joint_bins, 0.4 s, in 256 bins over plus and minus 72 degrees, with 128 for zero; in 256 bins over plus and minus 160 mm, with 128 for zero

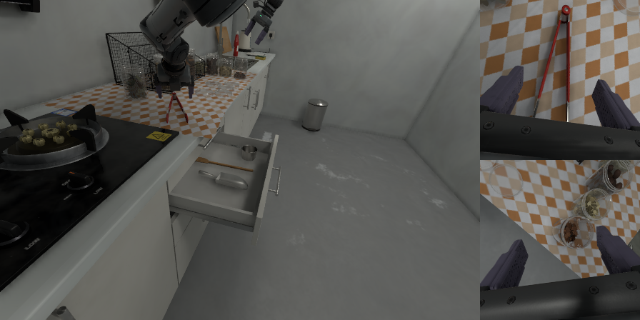R joints 6 123 -64 119 1 7 -130, 311 -567 511, 46 9 -88, 74 -58 33, 94. L joints 31 46 -65 101 -36 -20 -131, 448 95 343, 30 -55 -78, -87 -48 0, 94. Torso joints 550. Base. Camera 63 803 584, 14 -83 -54, -97 -23 10

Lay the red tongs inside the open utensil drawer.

128 128 128 128 128 128 128 255 126 120 125 115 136 130 121 200 128 128 128 128
